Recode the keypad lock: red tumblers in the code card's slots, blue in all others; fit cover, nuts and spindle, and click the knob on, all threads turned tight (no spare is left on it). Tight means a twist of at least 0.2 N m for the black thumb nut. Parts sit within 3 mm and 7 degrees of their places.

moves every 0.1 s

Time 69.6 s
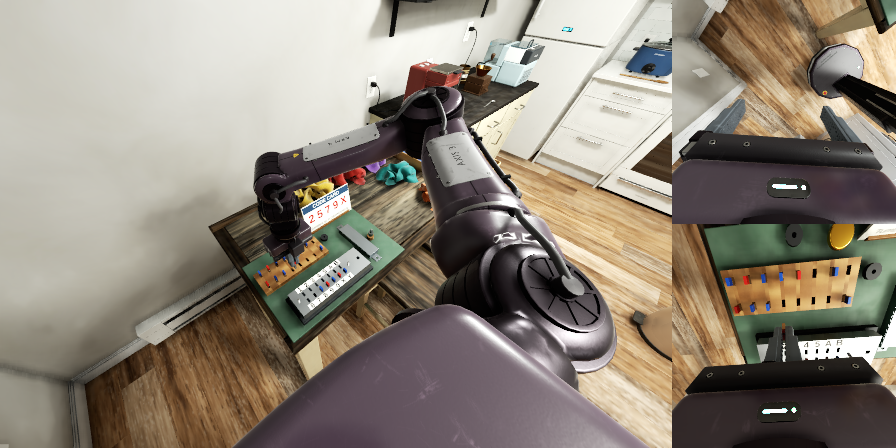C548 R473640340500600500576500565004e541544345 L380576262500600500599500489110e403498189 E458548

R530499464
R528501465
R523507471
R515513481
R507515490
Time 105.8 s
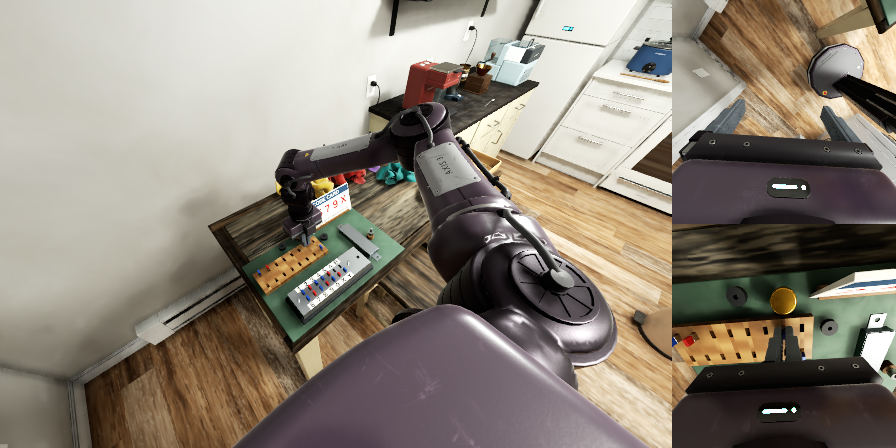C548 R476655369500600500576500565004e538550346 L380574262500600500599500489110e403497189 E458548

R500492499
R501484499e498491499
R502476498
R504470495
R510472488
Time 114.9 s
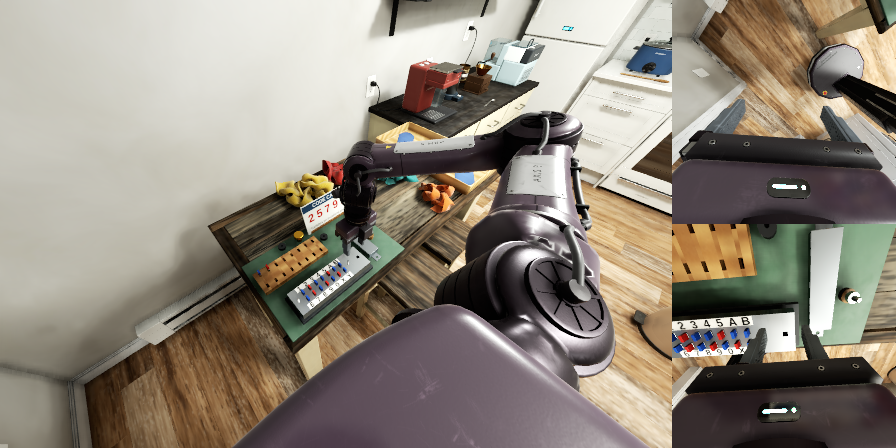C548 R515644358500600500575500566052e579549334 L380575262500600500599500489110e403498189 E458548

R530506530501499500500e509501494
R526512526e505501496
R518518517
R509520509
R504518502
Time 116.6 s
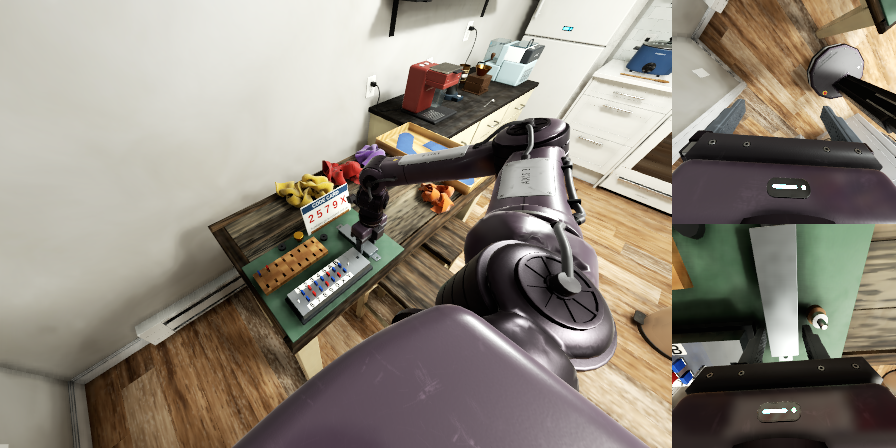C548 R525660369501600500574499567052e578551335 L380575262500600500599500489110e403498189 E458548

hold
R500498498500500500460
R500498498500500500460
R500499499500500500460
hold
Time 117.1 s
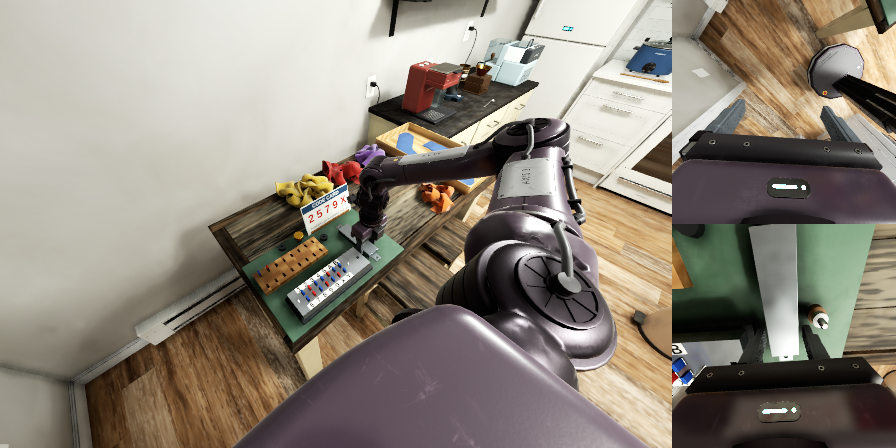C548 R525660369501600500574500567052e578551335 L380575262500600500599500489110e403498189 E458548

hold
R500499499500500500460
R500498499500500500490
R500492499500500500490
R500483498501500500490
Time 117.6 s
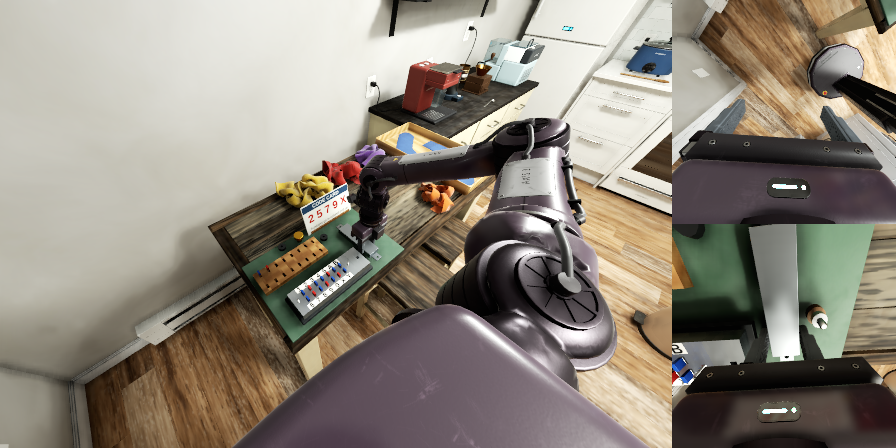C548 R525659369500600500574500567041e579551334 L380575262500600500599500489110e403498189 E458548

R500474498501499500500
R498467497500497500500
R496466493500493500500
R493471490500489500500
R491481488500485500500
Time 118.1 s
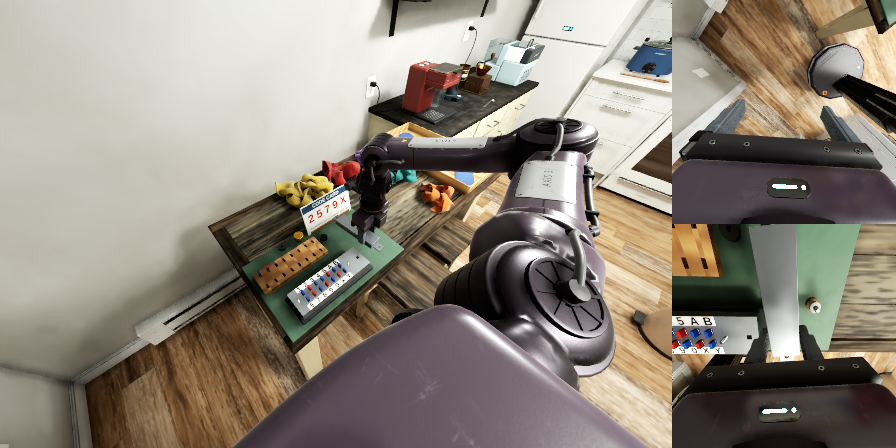C548 R524644367500600500567500574041e583550331 L380575262500600500599500489110e402498189 E458548

R489491486500482500500
R489497485500480500500
R489498486500480500500
R489499486500481500500
R489499485500481500500
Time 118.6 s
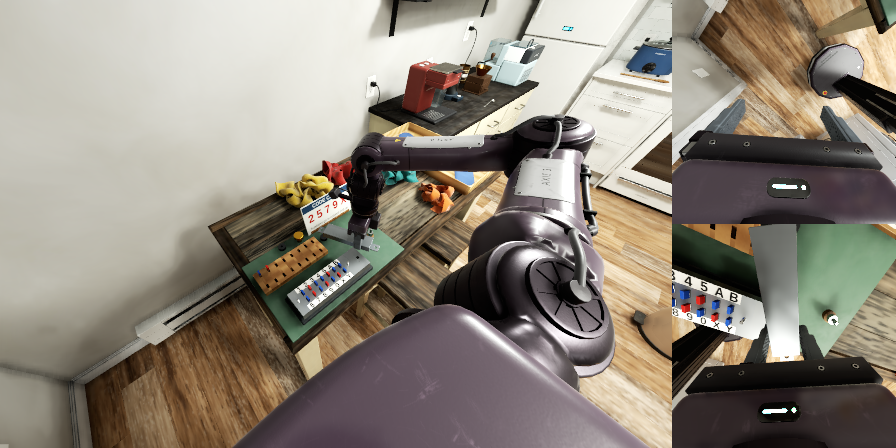C548 R518641360500600500536500593041e582549332 L380575262500600500599500489110e403498189 E458548

R489499485500481500500
R488499486500481500500
R488499486500481500500
R489499485500481500500
R490499485500481501500
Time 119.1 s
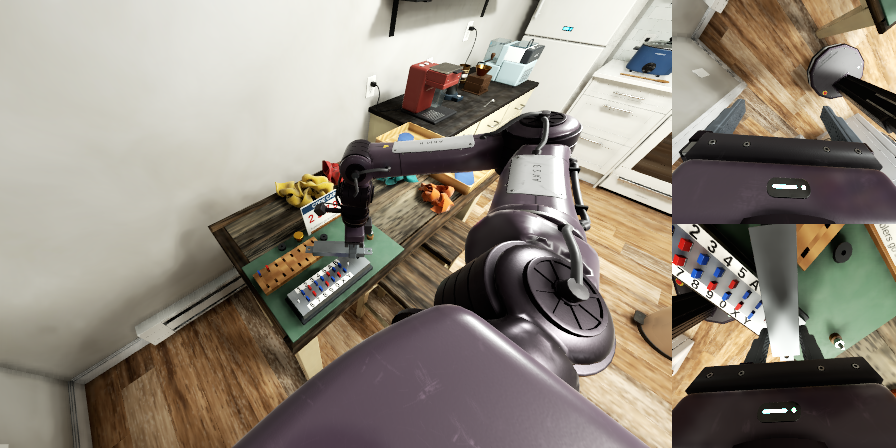C548 R512642353501600500500500600041e578548335 L380575262500600500599500489110e403498189 E458548

R490499485500481501500
R490498486500481500500
R489498486500481500500
R489499486500481500500
R489499486500481500500e488495506
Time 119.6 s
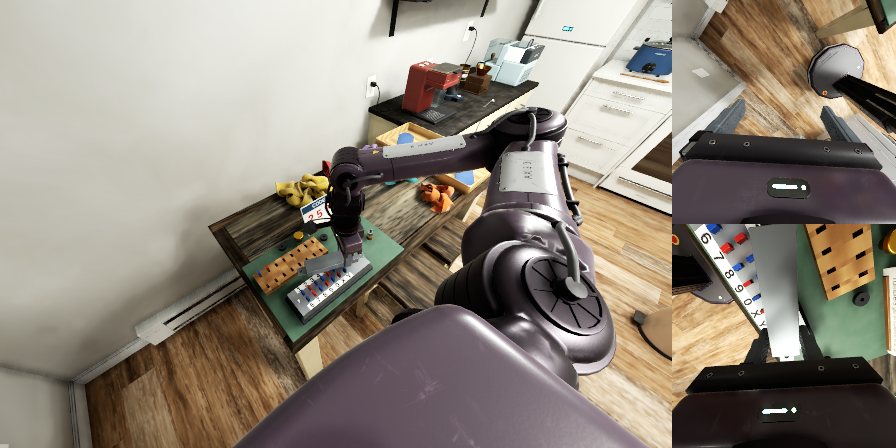C548 R506641345500600500464500593041e574548337 L380575262500600500599500489110e403498189 E458548

R489499486500481500500e485494507
R489499486500482500500
R491500487500484501500
R494502490500487501500
R497504494500493500500
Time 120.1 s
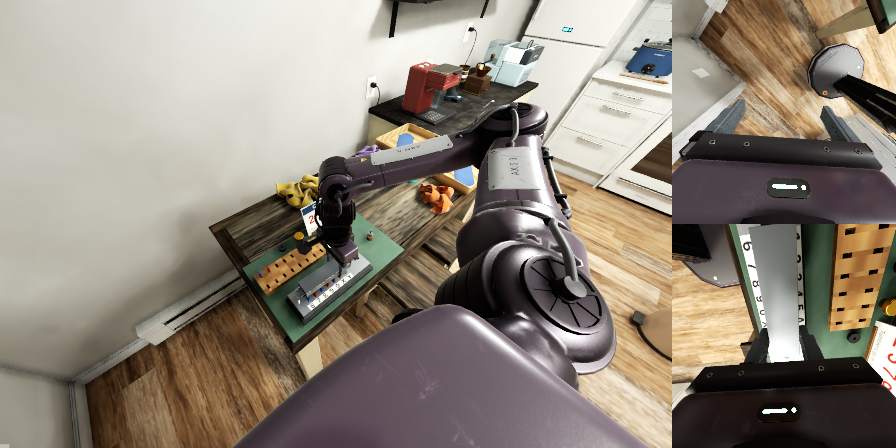C548 R500643339500600500437500578041e569547340 L380576262500600500599500489110e403498189 E458548

R499506496500497500500
hold
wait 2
R500499499
hold
hold
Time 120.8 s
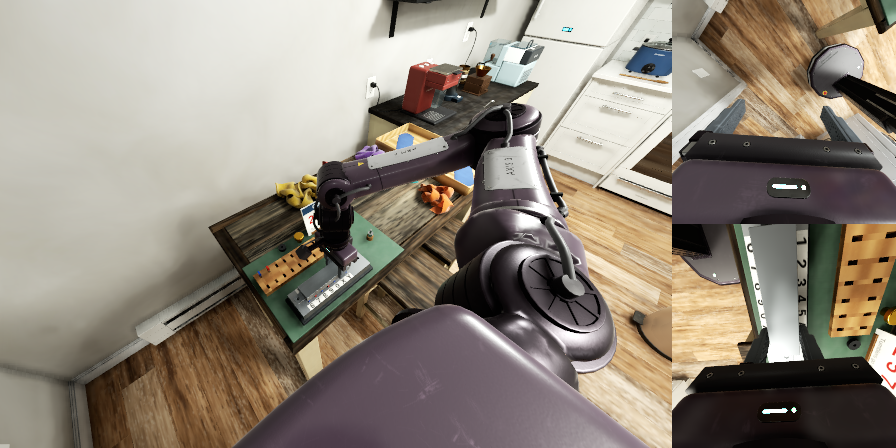C548 R500645338500600500435500576041e568548340 L380576262500600500599500489110e402498189 E458548

R501501499
R501504499
R501506499
R500506499
R500503499
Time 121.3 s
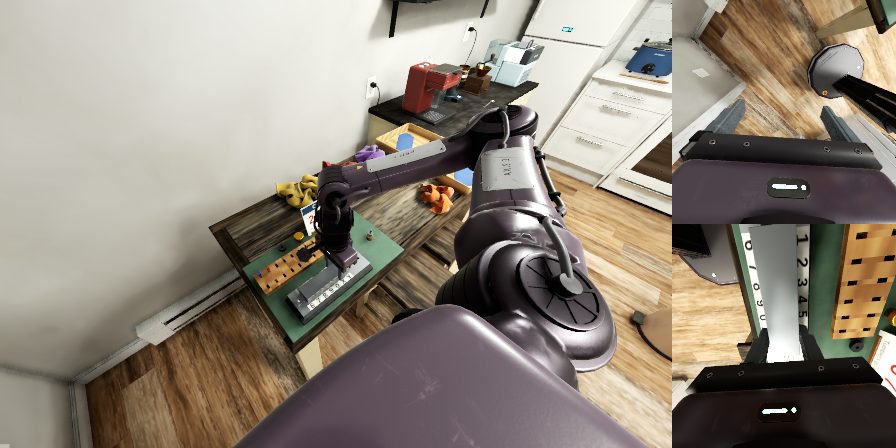C548 R500647339500600500435500576041e567549340 L380576262500600500599500489110e402498189 E458548

hold
hold
R500502499
R500506499
R501506499
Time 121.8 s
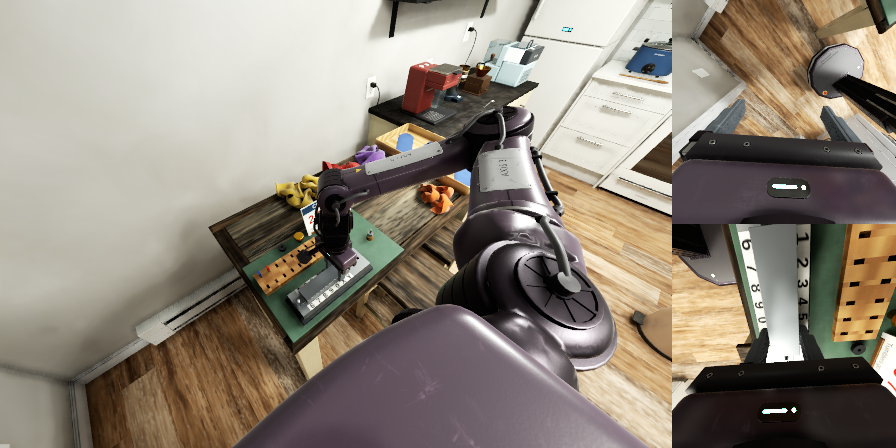C548 R500650339500600500435500576041e567549341 L380576262500600500599500489110e402498189 E458548

R501504499500500500511
hold
R500500499
hold
R500498499
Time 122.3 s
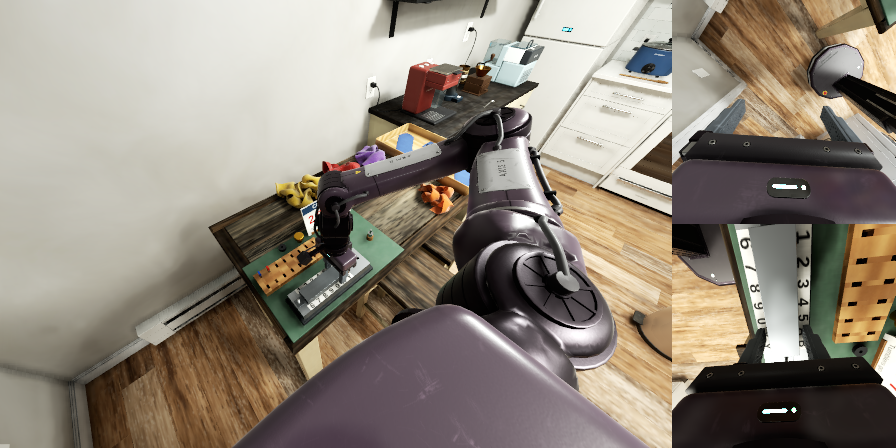C548 R500651339500600500435500576052e566550341 L380576262500600500599500489110e402498189 E458548

R501493499
R500488499
R498487500
R495488503500500500483
R484493510e482494506
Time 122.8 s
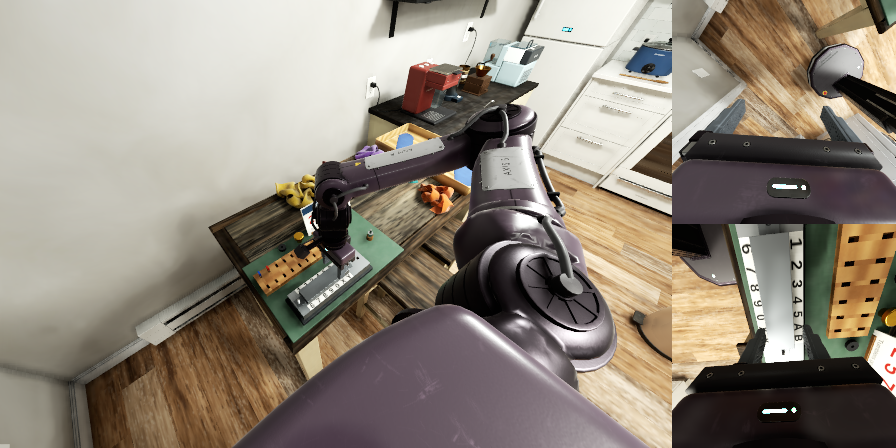C548 R498645340500600500435500576052e567548341 L380576262500600500599500489110e402498189 E458548

R474498517e469492510
R466499522
R462500524
R461500525500500500500
R461499526
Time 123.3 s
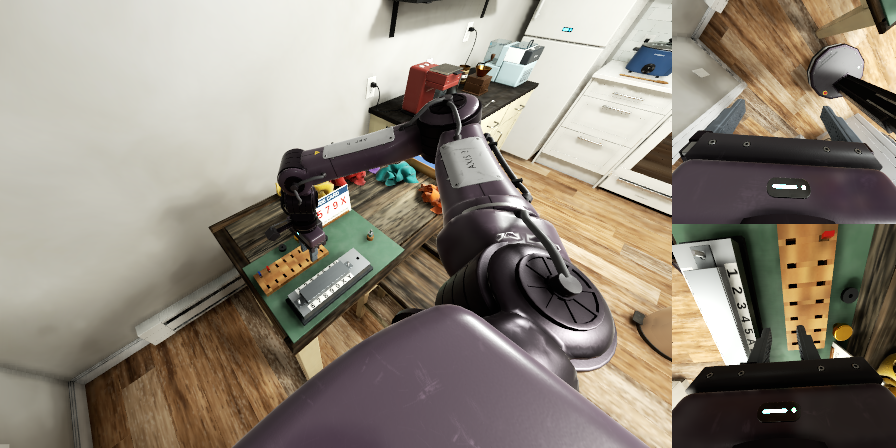C548 R478645353501600500435501576035e548546345 L380576262500600500599500489110e403498189 E458548

R461499526
R462502525e452500498
R463508525e453505496
R466514523e454512493
R476521516
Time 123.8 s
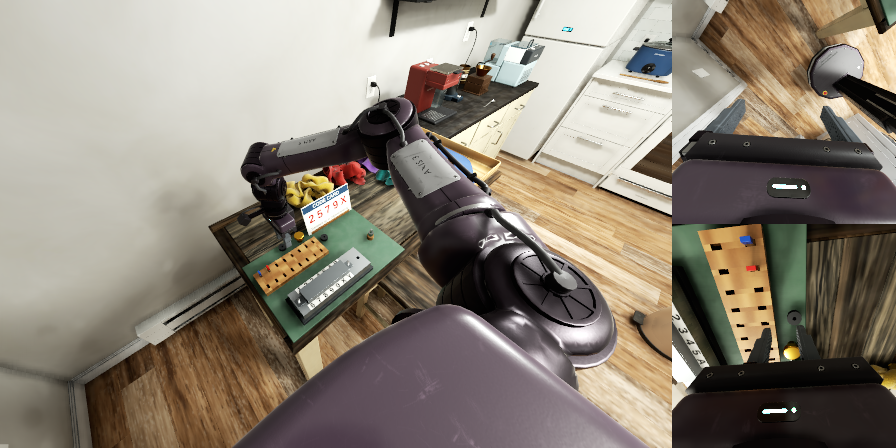C548 R458649367501600499435501576035e524548344 L380575262500600500599500489110e403498189 E458548

R487523510
R495519504
R500514500
R502507499
hold
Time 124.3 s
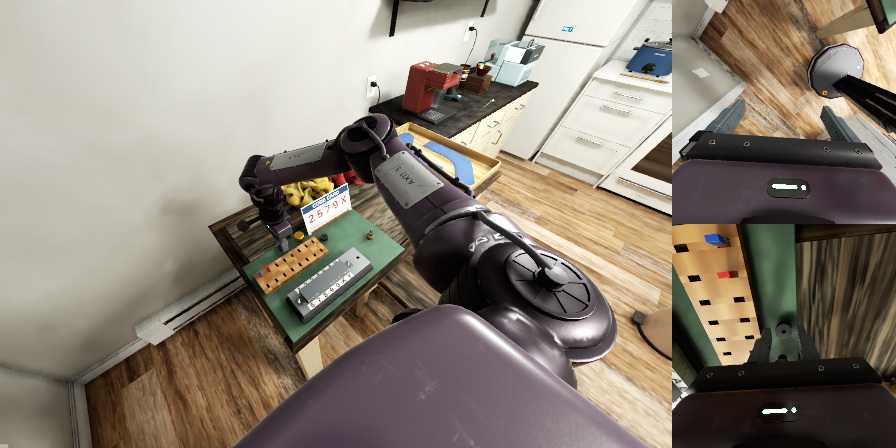C548 R456657369500600500435500576035e517554342 L380575262500600500599500489110e403498189 E458548

hold
hold
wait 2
R502499499
hold
R502499500
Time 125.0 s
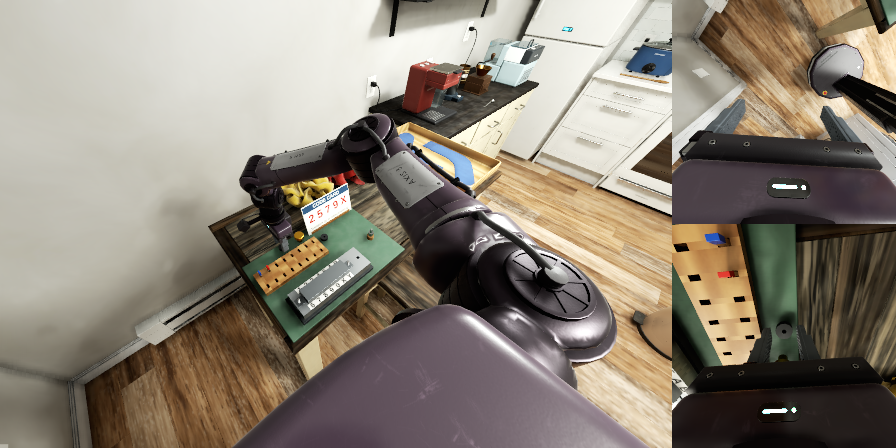C548 R456657369500600500435500576035e517554342 L380575262500600500599500489110e403498189 E458548

hold
hold
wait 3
R501502498
R501506498
R501508499
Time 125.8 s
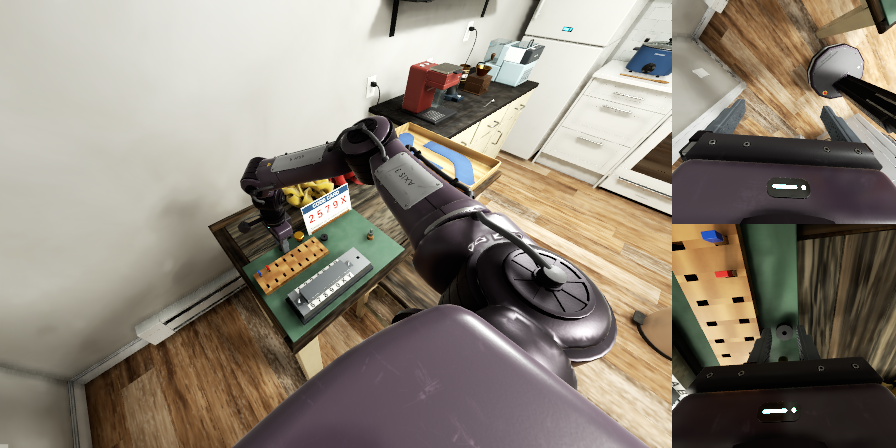C548 R456659369500600500435500576035e517554342 L380575262500600500599500489110e403498189 E458548

R501507499
R501504499
hold
hold
R501499499500500500465
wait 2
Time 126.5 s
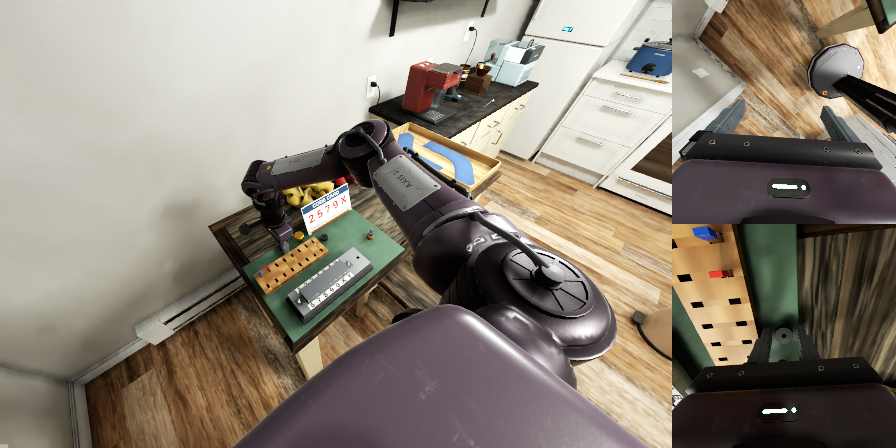C548 R456661369500600500435500576030e516556342 L380575262500600500599500489110e403498189 E458548

hold
hold
hold
R501498499
R501492499
R501484499
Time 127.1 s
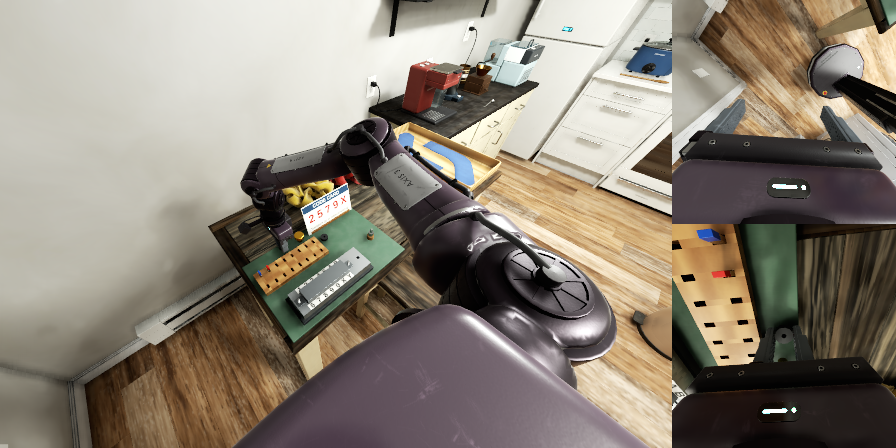C548 R456659369500600500435500576025e517555342 L380575262500600500599500489110e403498189 E458548

R502475497
R504468493
R507467484
R512472474
R515483464e519488503
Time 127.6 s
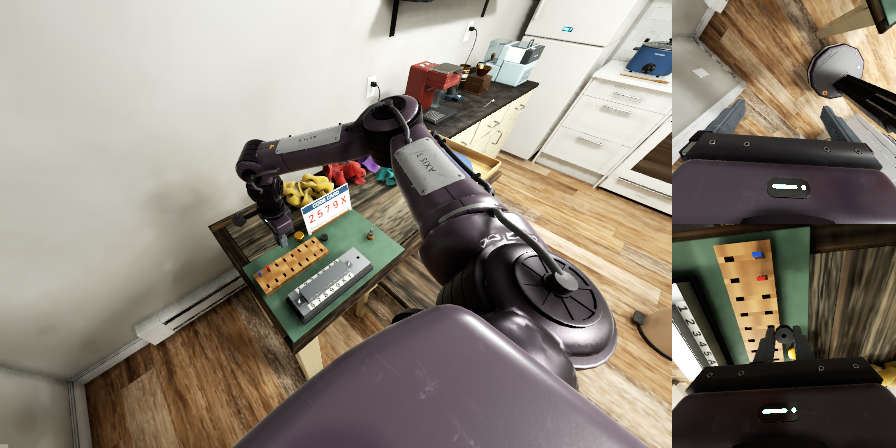C548 R459644360500600500435500576025e525547344 L380575262500600500599500489110e403498189 E458548

R517492459
R517497457
R518499457
R518500457
R518500457
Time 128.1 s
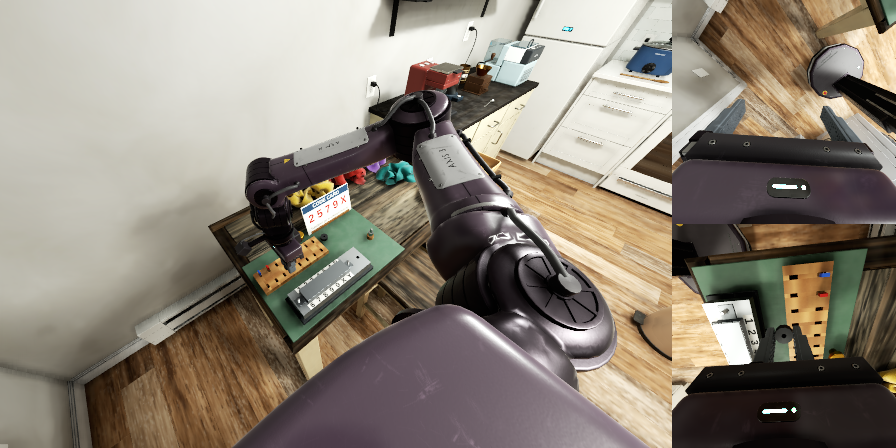C548 R468643337500600500435500576025e536545345 L380575262500600500599500489110e403498189 E458548

R517500457e504500500
R516500458
R514499464
R512500471
R508503483
